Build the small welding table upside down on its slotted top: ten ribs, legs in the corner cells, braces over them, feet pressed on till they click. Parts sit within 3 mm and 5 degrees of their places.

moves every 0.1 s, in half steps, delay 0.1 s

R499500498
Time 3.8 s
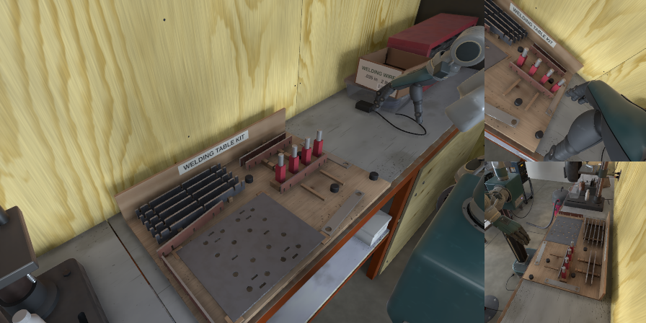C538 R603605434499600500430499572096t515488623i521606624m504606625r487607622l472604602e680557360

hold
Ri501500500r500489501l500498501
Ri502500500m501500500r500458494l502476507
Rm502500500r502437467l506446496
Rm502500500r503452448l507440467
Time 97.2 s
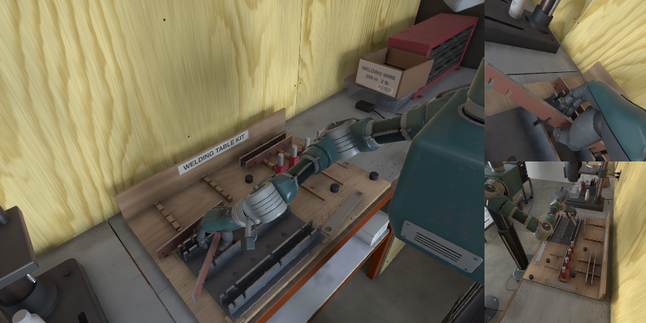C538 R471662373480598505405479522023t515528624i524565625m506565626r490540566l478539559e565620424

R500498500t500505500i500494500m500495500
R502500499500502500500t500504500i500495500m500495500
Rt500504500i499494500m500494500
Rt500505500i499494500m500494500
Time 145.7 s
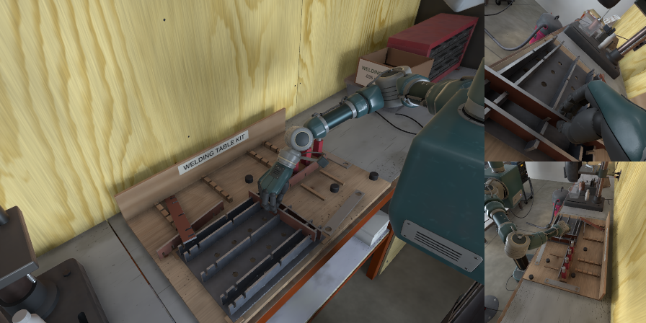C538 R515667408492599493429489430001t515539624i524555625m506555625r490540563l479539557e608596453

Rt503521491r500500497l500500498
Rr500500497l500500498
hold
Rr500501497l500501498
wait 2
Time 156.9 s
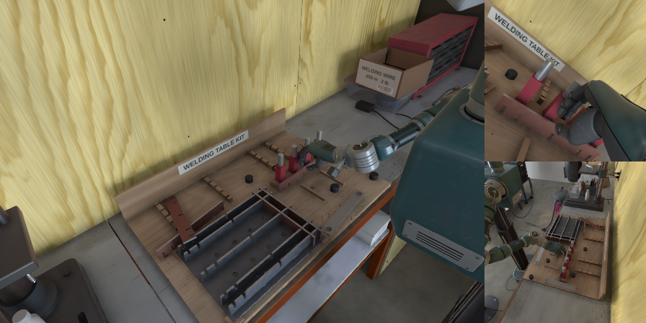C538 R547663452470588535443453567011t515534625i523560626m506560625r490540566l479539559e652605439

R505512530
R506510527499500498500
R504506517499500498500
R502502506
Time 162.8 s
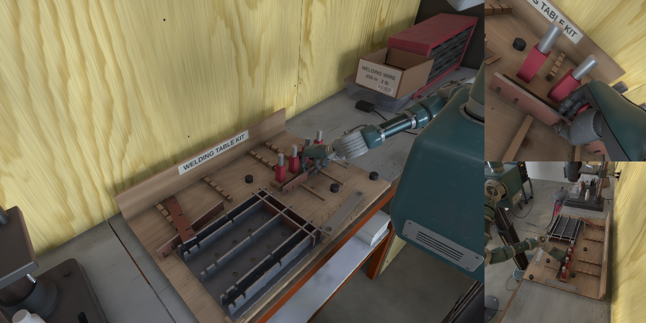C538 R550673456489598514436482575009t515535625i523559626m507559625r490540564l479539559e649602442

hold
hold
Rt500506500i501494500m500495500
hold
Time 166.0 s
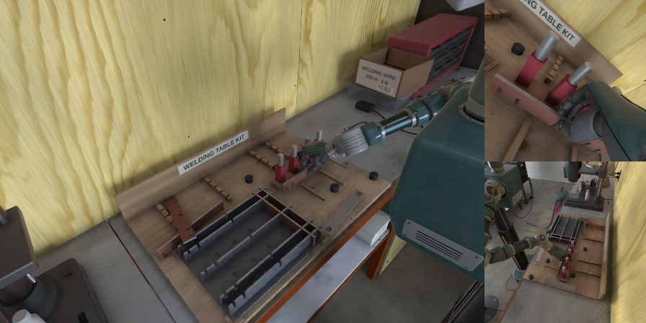C538 R550668455488598514436482575001t515539624i524555626m506555625r490542557l480538554e650600442

R489446447500466500500
R483466432499462498500
R480484422499462498500
R476490420500464500500
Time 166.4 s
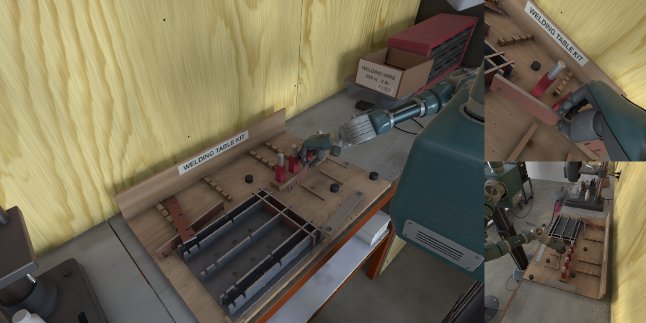C538 R548658446487599510421483559001t515539624i524555626m506555625r490542557l480538554e653595443

R473492420499462498500e484504508
R470492422499462498500e476506511
R466492424499462498500e469512511
R464494423499462498500e463516513
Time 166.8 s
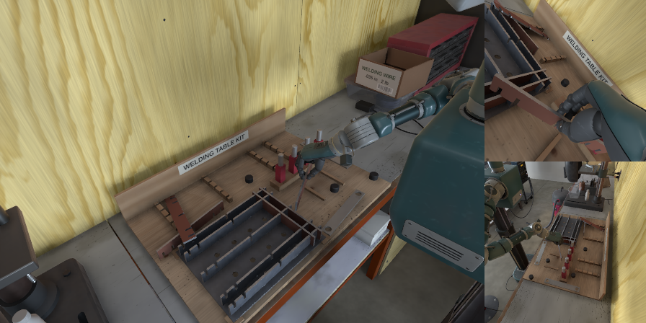C538 R542657429485599506408484535001t515539624i524555626m506555625r490542557l480538554e649597444

R459492427500462500500e454516514
R455492429500462500500e448514515
R450492432499464498500e437512518
R447492434499464498500e430510518
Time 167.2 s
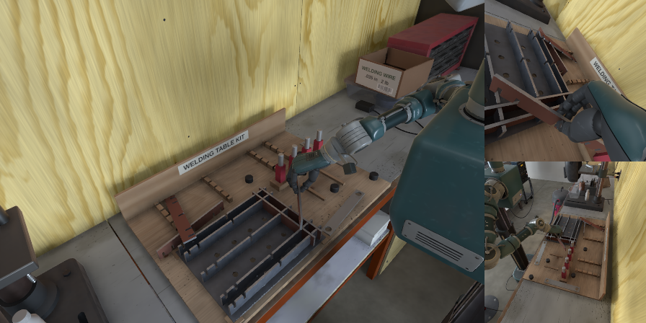C538 R533656414485599502401485508001t515539624i524555626m506555625r490542557l480538554e638601447

R445492438499462498500e425504516
R442492442500462500500e421500514
R437492446500462500500e414496511
R434492448500462500500e406490507
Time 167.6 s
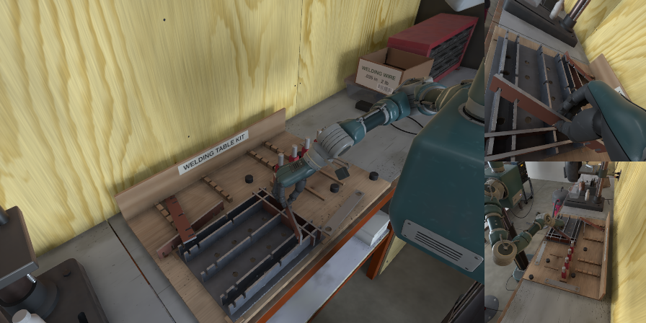C538 R522655400486599498403486480001t515539624i524554626m506555625r490542557l480538554e621603450

R430492453500462500500e405482505
R429492458500464500500e405476501
R429492461502464499500
R431496464502464499500
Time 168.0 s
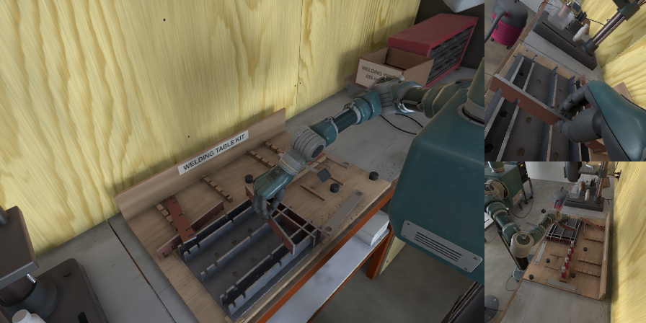C538 R507654390488599494412487454001t515539624i524555626m506555625r490542557l480538554e600600451

R449508474500472500500
R470516484500480500500
R490510492500490500500
R499502496
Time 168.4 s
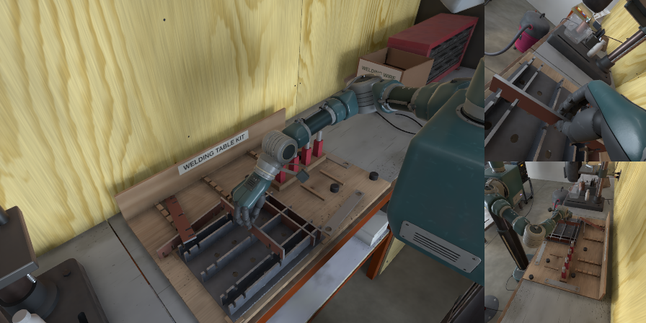C538 R495656385491599493424488436001t515539624i524555626m506555625r490542557l480538554e585597448

hold
hold
hold
hold
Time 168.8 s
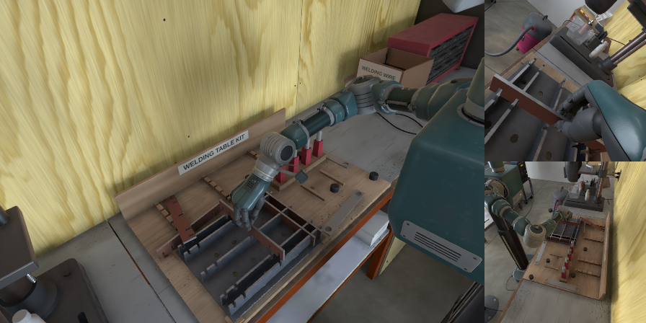C538 R495657385490599493425488436001t514539624i524554626m506555625r490542557l480538554e585598448

hold
R501498497
hold
hold
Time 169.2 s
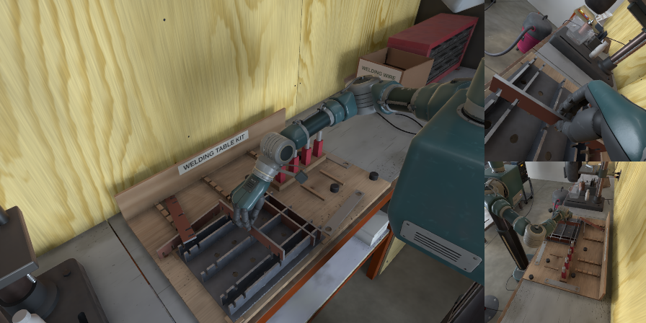C538 R495657385490599493424488436001t515539624i524554626m506555625r490542557l480538554e585598448

hold
R500506493501494502500
R498514489501488502500
R498514489
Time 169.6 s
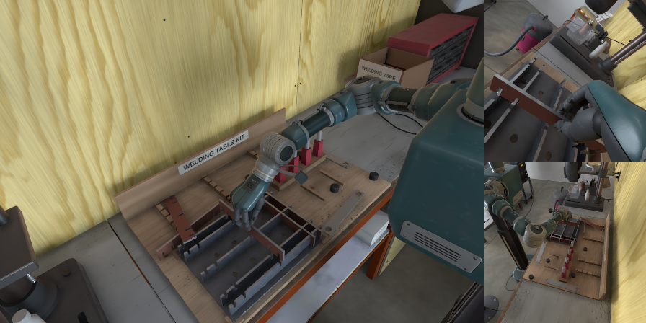C538 R495658384490599493426488433001t515539624i524554626m506555625r490542557l480538554e584599447

R499510496
R502510496
R503514498
R501518497
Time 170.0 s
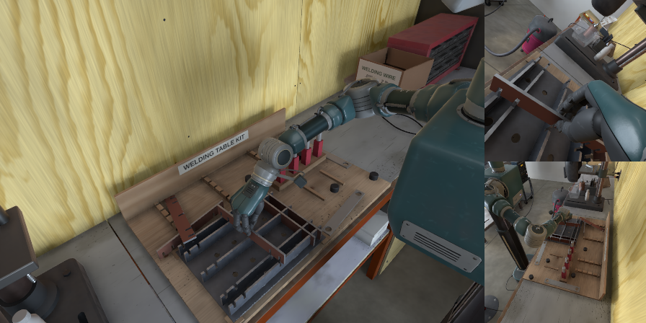C538 R495661384490599492428488432001t515539624i524554626m506555625r490542557l480538554e584600447

R499520498
R498518497
R499512496
R502504496
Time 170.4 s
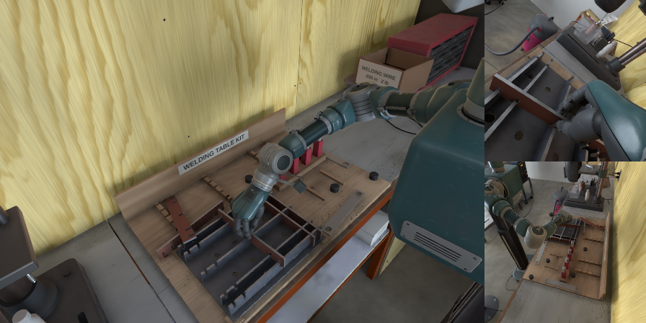C538 R495666384490599492428488432001t514539624i524554626m506555625r490542557l480538554e584603446

hold
R501498497
hold
hold
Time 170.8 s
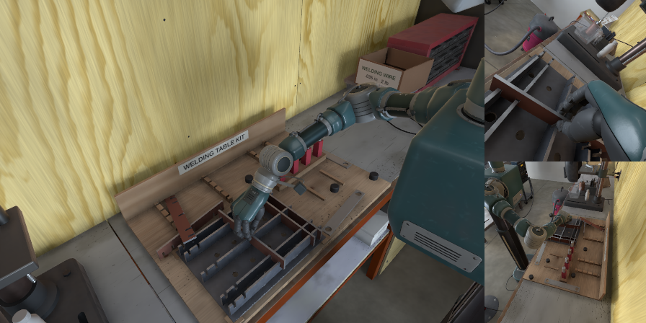C538 R495667384490599492428488432001t514539624i524554626m506555625r490542557l480538554e584603446

R501500497t502517494i498491497m500493497l500499500
Rt501506498i499497499m500497499l499500500
Rt500499500i500501500m500501500l500501500
Rt500499500i500501500m500501500l501500500
Rt500499500i500502500m500502500l501500500
Rt500498500i500502500m500502500
Rt500497500i500503500m500503500
Rt500496500m500502500
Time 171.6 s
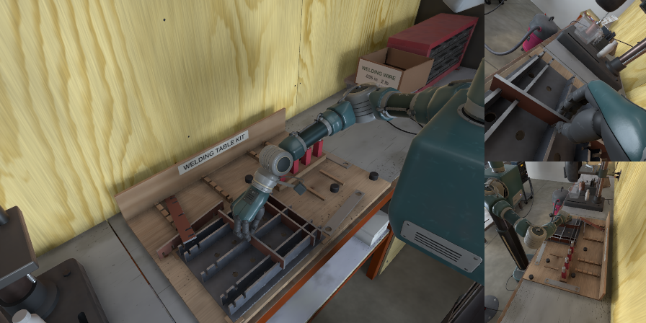C538 R495667384490599492428488432005t514537625i524557626m506558626r490542557l479538554e584603446

hold
Rt501497500
Rm500499500
hold
R499500498
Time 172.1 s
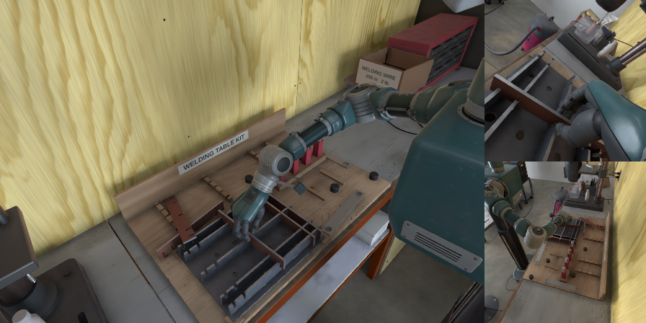C538 R495667384490599492428488432010t515534624i524559626m506559626r490542557l479538554e584603446

R492500506500498500500e493492500
R483500511
R482500512501498497500
R485502510501498497500t499500500r500500502l501500502
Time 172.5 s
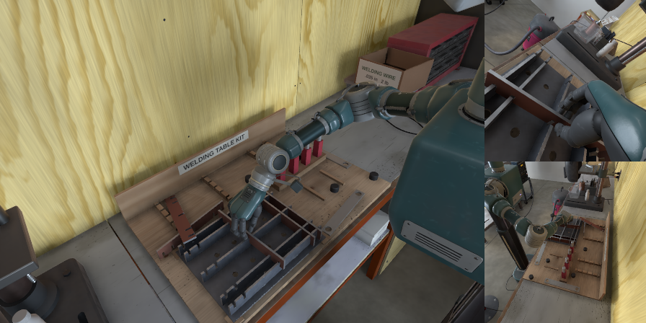C538 R492667386491599492429488431011t515533624i524559626m506559626r490542557l479538554e582602445

R490500507t500501500i500500499r500499504
R497500499500498500500r500499503l500501504
Rm500501500r500499506
R501500497l500501503
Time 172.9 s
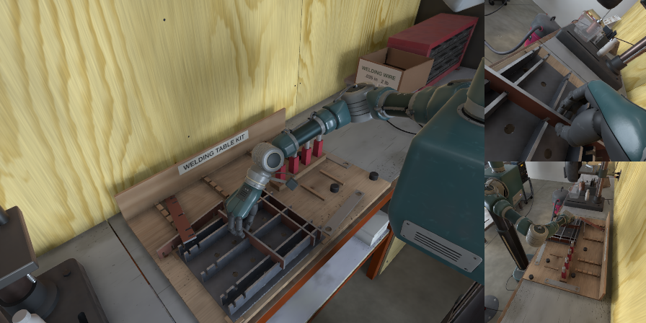C538 R491667387492599492430489430010t515534624i524559625m506559626r490541561l479539557e581602445

Rr500500504
Rt500502500i500498500m501497499r500500502
R501498497500502500500t500504500i500496500m501494499
R499498498t500504500i500496500m500495500
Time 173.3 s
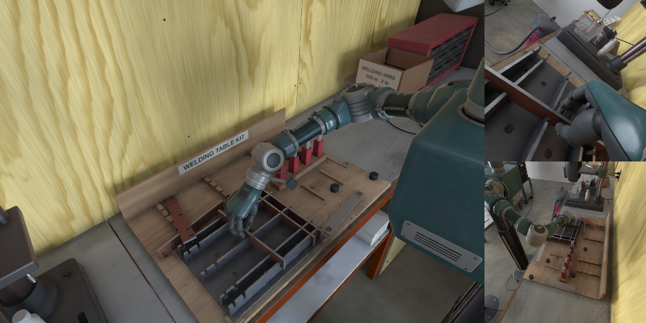C538 R491667387492599492429489430008t515535624i524558625m506558625r490540566l479539560e581602445

Rt500504500i500495500m500496500
Rt500499500i500495500m500501500
Rt500504499i499499500m500497499
Rt501513496i498496498m499493497r500500498l500500498
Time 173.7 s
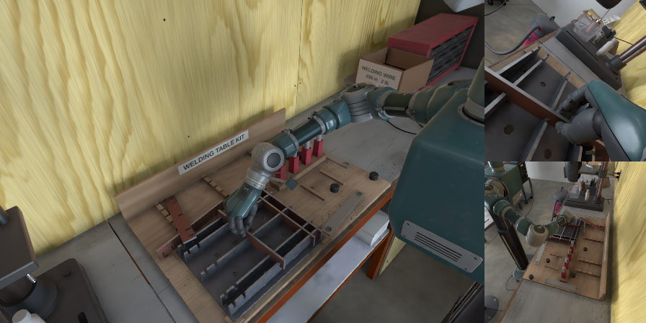C538 R491667387492599492429488431004t515536625i524555626m507555626r490540566l479539560e581602445

Rt502521492i498492496m499490495r500500497
R501500497t502523490i498490495m499489494r500500497l501500497
Ri498489495m499488494r500500497
Rr500500497l501501498
Rr500500497l501501498
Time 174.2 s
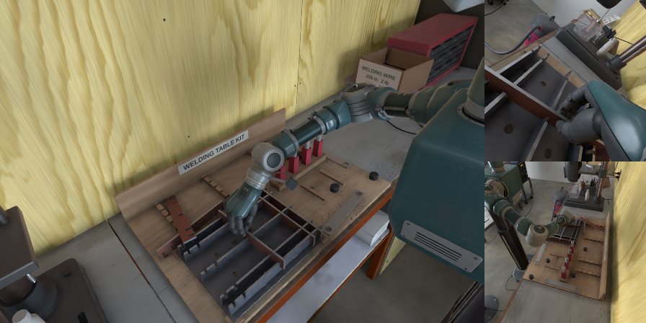C538 R491667388492599492429489431000t516539624i524554625m507554625r490540562l479539556e581602445

Rr500500497l500500498
Rl500500498
Rr500501497l500500498
hold
Rl500501498
